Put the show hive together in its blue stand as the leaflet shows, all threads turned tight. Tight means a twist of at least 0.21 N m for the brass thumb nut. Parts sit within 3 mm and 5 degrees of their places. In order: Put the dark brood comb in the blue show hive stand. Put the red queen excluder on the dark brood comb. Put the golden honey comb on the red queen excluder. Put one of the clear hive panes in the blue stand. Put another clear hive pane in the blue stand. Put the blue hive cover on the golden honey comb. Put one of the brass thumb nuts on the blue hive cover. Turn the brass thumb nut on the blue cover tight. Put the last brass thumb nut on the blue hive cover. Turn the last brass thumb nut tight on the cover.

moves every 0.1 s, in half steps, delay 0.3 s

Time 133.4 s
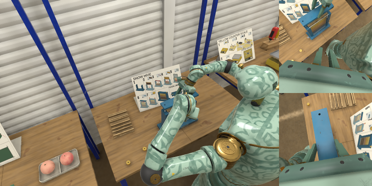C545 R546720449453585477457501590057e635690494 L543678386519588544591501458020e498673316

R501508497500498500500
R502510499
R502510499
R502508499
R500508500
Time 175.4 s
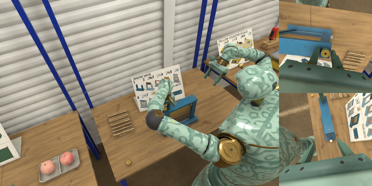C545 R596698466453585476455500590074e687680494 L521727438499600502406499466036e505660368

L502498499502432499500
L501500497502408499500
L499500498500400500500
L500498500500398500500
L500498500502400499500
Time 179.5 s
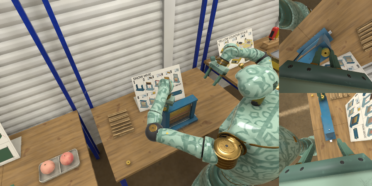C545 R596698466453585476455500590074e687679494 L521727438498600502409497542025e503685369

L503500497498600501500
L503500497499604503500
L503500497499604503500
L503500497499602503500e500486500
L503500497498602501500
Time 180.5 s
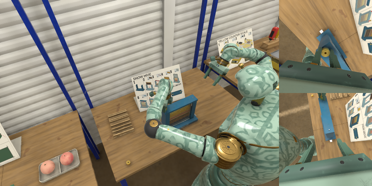C545 R596698466453585476455500590074e687679494 L521727438498600502547499588025e502676368

L502500495498604501500
L502500495497602503500
L502500495497602503500
L503500497499604503500
L503500497498604501500
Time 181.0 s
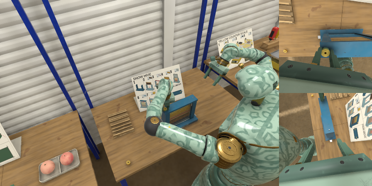C545 R596698466453585476455500590074e687679494 L521727438499600503599501511025e503671367

L502500495499602503500
L502500495499592503500
L502500495499576503500
L501500497499560503500
L501500497498548501500
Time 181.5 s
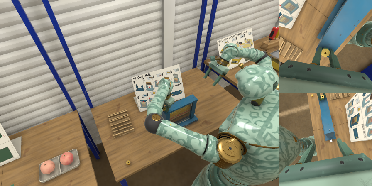C545 R596698466453585476455500590074e687679494 L521727438499600502566503425025e504666368

L501500497498542501500
L501500497498542501500
L500500496498532501500
hold
hold
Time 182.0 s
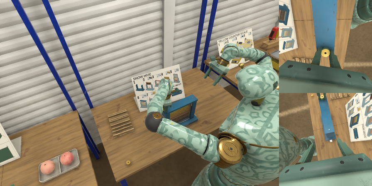C545 R596698466453585476455500590074e687679494 L521727438498600502517503402025e504664368

L501498497500500500500
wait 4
L501498497500500500519
hold
hold
hold
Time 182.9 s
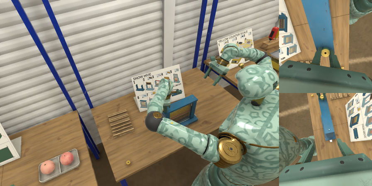C545 R596698466453585476455500590074e687679494 L521727438498600502504502400025e504663368

hold
L500500500
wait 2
R514482486 L492474490500494500508
R526462471 L482456479500484500500
R538446458 L458472456500462500500
R543440454 L434502437500440500500
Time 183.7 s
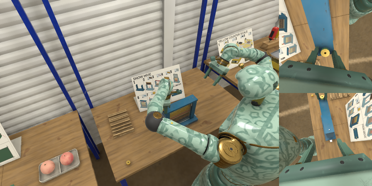C545 R596698465453585476455500590074e687679494 L521727438498600502504502400044e504663368

R538444458 L422524429498432501500
R533450462 L424534428498432501500
R529460470 L427538429500432500500
R521470477 L429540428500432500500
R512484487 L427542429498434501500
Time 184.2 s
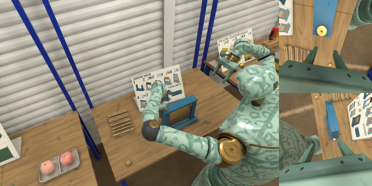C545 R606683455453585477456500590074e689673493 L506725423498600501549502413052e498664349

L428546433498434501500
L429550435500436500500
L431550434500438500500
L431552434500438500500
L434556437500438500500
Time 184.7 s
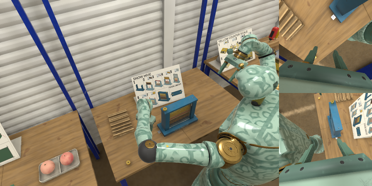C545 R610678451453585477456500590074e689671493 L488736406499600500589501455052e496671335

L437560438498440501500
L437560440498442501500
L443556444500448500500
L450548452500454500500
L461538463501464502500
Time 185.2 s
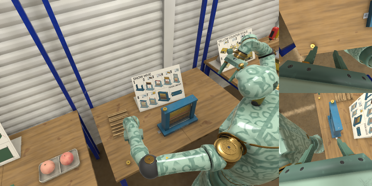C545 R610678451453585477456500590074e689671493 L467753386500600499598500518052e497681322

L473528474501474502500
L486514486
hold
L501498502500500500500
hold
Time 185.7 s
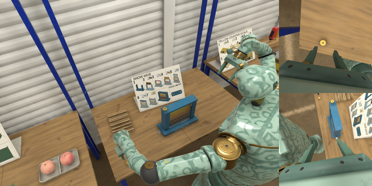C545 R610678451453585477456500590074e689671493 L457764376500600500587500550052e497686321

hold
L502500499
hold
L499512498
L499532496
L499550496
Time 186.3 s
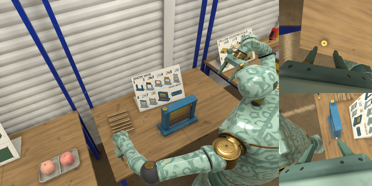C545 R610678451453585477456500590074e689671493 L456764375500600500586500551052e497686321

L498560494
L498558494
L499550496
L500540500
L500532500
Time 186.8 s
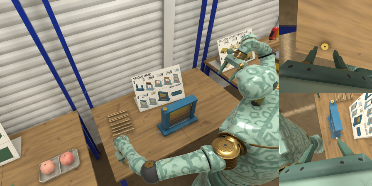C545 R610678451453585477456500590074e689671493 L455776374501600500586500551052e497691323

L502522499
hold
hold
hold
hold
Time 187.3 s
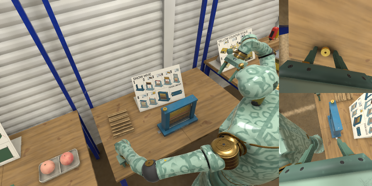C545 R610678451453585477456500590074e689671493 L455785374500600500586500551052e498696327

L500500500
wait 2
L500500500500500500460
L500500500500500500460
L502500499500500500460
L502498499500500500474
hold
